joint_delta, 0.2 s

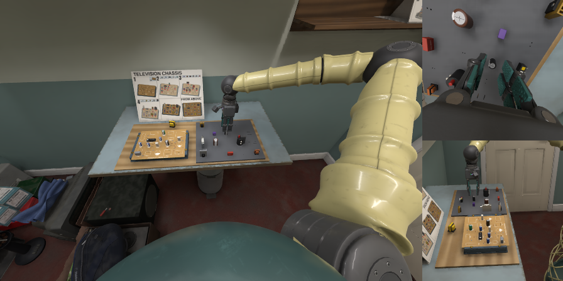R joints 127 60 42 112 -78 -70 -28, 671 -382 83, 0 1 -100, 94 -35 0, 35. Torso joints 578. Camera 123 -36 628, 63 -29 -72, -42 -91 0

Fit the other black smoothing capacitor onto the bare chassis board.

R499500496502495503502500
